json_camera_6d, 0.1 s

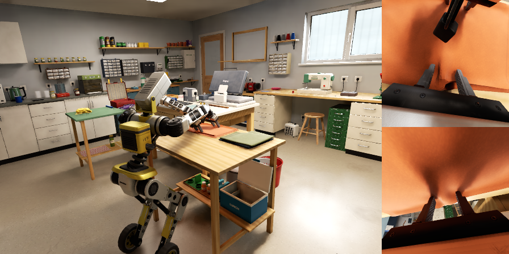R 222 -12 1944, 48 67 56, -64 -18 75, 50. L 69 29 1825, 46 70 55, 63 18 -76, 50. Base. Camera 549, -5 -96 -27
{"right": {"position": [0.222, -0.012, 1.944], "rotation": [-0.608, 0.716, -0.342, -0.635, -0.181, 0.751], "gripper": 0.050}, "left": {"position": [0.069, 0.029, 1.825], "rotation": [0.626, -0.694, 0.357, 0.630, 0.179, -0.756], "gripper": 0.050}, "base": [0.000, 0.000, 0.000]}

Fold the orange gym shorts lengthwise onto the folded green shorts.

{"right": {"position": [0.222, -0.007, 1.945], "rotation": [-0.611, 0.711, -0.348, -0.635, -0.178, 0.752], "gripper": 0.049}, "left": {"position": [0.070, 0.033, 1.826], "rotation": [0.628, -0.690, 0.360, 0.630, 0.180, -0.755], "gripper": 0.049}, "base": [0.000, 0.000, 0.000]}
